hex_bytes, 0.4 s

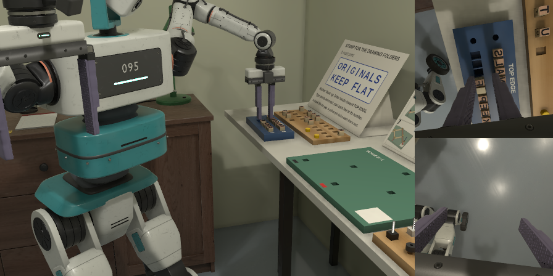R -240 212 633, 0 100 0, -70 0 -71, 128. L 186 445 1504, 1 100 0, 98 -1 19, 30. Base. Camera 500, -1 33 94, 100 3 0

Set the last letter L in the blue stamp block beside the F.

800800800800800800000821BE47877FC7FE7E3C49800800800
